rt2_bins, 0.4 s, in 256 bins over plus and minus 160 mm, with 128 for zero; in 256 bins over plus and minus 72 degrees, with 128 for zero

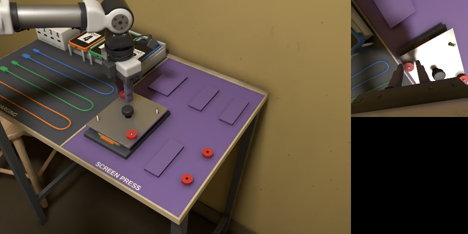R 756 76 901, 1 1 -100, -35 -94 -1, 33. Base. Camera 217 -361 1471, 64 33 -69, 48 -88 3

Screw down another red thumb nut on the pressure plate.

0 128 128 128 127 127 220 179 128 128 128
